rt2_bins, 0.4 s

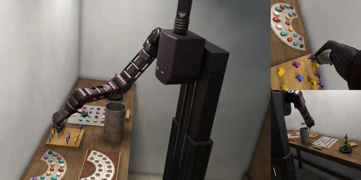R 570 -73 939, 5 -20 -98, 97 26 0, 0, tips 12 35 105, 14 45 106, 6 36 58, -8 33 52, -18 33 47. Base. Camera 683 1199 1740, -32 -86 -41, -95 31 10

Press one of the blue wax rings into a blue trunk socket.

0 127 127 132 128 128 127 255 128 127 128 128 127 127 128 128 128 128 128 127 128 128 127 128 128 128
